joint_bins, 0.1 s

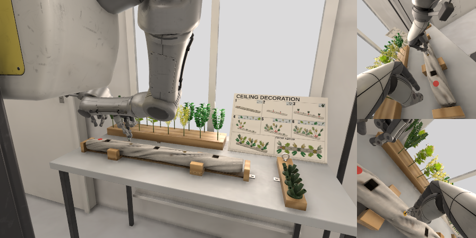R joints 48 -5 -73 69 5 -101 80, 582 103 71, -6 -34 -94, 99 -16 0, 0, tips 18 45 134, 19 54 135, 7 48 68, -11 47 60. L joints 38 50 -41 82 92 -64 -57, 645 304 85, 0 0 -100, -21 98 0, 1, tips 16 -38 135, 17 -63 136, 7 -47 80, -11 -44 72. Torso joints 890. Base. Camera -234 -334 397, 93 24 -27, 24 -97 0

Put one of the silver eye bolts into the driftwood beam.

128 128 128 128 128 128 128 1 128 128 128 128 128 128 128 128 128 128 128 128 128 128 128 128 128 128 128 3 128 128 128 128 128 128 128 128 128 128 128 128 128 128 128 128
